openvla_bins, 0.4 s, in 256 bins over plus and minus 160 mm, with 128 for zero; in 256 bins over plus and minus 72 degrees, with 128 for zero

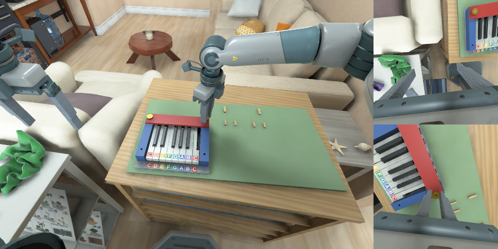R 75 -31 659, 0 64 77, 58 -63 52, 23. L -366 -6 460, 0 64 77, 100 7 -6, 128. Base. Camera 586, 0 -64 -77

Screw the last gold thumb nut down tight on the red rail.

128 133 135 128 128 128 1 128 128 128 128 128 128 255 128 128 128
